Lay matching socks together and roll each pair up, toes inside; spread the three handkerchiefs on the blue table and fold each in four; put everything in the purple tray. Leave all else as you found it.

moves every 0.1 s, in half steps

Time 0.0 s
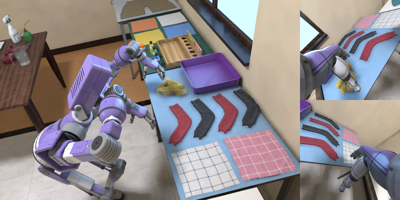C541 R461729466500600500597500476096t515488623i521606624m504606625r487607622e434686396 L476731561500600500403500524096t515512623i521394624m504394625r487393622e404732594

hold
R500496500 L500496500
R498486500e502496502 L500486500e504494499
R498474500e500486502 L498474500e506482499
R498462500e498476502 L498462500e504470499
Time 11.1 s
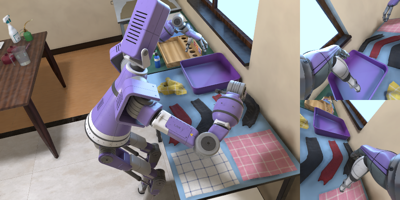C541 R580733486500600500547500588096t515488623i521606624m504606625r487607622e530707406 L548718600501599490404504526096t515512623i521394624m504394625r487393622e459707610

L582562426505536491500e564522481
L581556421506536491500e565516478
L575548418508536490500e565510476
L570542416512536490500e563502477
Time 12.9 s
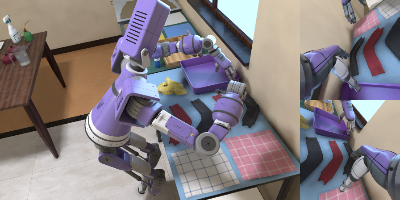C541 R580734486500600500547500588096t515488623i521606624m504606625r487607622e530707406 L582739560517598512440500580096t515512623i521394624m504394625r487393622e494706597

R504502501t500504501i500498501 L504504499t500496501i500502501
R509508505t500501500i500497501 L508506497500502500500t500499500i500503501r500501500
R518516509t500503501i500497501m500496500r500496500 L515512493502504498500t500497501i500503501m500504500r500504500
R524524512t500504501i500496501m500498500r500498500 L523518492501504496500t500496501i500504501m500502500r500502500
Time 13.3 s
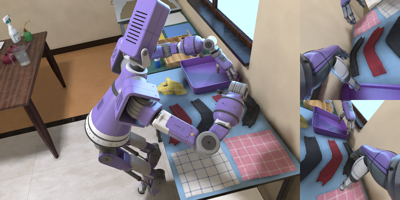C541 R583736487500600500547500588096t515491624i521602625m504604625r488604622e530708407 L585740559518598513441500581096t515509624i521398625m504396625r488396622e495706596

R529528515t500506501i500495500m500495500r500495500 L529524491503506495500t500494501i500505500m500505500r500505500
R531532515t500506500i500495500m500495500r500495500 L531526490503506495500t500494500i500505500m500505500r500505500
R531532515t500504500m500495500 L529526491503506495500t500496500m500505500
R529534515t500504500i500496500m500494500r500494500 L527528491501506496500t500496500i500504500m500506500r500506500
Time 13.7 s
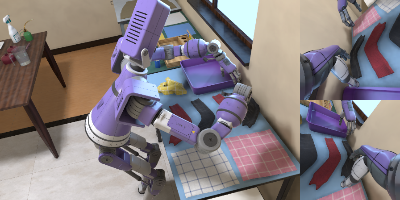C541 R589742490500600500547500588085t515498624i521596626m504598625r488598622e532710413 L591746557521597514445500583085t515502624i521404626m504402625r488401622e499708592

R527534515t500505500i500496500m500495500r500495500 L527528493502506498500t500495500i500504500m500505500r500505500
R527534515500498498500t500506500i500495500m500494500r500494500 L525530493504506497500t500494500i500505500m500506500r500506500
R529534515i500496500m500490500r500495500 L525528492503506495500i500504500m500505500r500505500
R527536514t500506500i500495500m500494500r500494500 L525530492503506495500t500495500i500505500m500506500r500506500
